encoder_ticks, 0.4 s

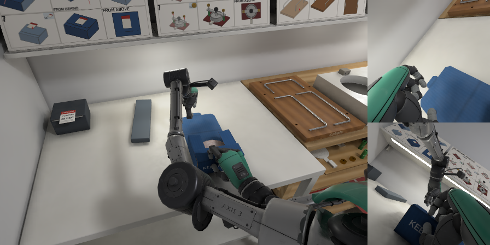R joints 59 -16 -93 81 -43 -75 87, 446 312 869, 76 30 -57, 53 22 82, 7, tips 18 31 107, 18 62 108, 6 44 74, -10 40 66, -21 39 60. L joints 72 45 -37 68 71 -73 -11, 672 329 885, -5 -9 -99, -93 35 2, 28, tips 16 -17 106, 16 -76 108, 6 -44 74, -10 -40 66, -22 -39 59. Torso joints 176. Base. Camera -8 464 1406, 76 -11 -63, -14 -99 0
2723,1867,988,2972,1554,1192,3043,7,18,31,107,18,62,108,6,44,74,-10,40,66,-21,39,60,2865,2560,1622,2818,2851,1218,1922,28,16,-17,106,16,-76,108,6,-44,74,-10,-40,66,-22,-39,59,176,0,0,2048

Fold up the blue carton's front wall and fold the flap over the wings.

2722,1866,987,2965,1555,1195,3047,5,18,31,107,18,59,107,6,44,74,-10,40,66,-22,39,59,2891,2512,1568,2757,2683,1272,2100,27,16,-17,106,16,-77,108,6,-44,74,-10,-40,66,-21,-39,60,176,0,0,2048
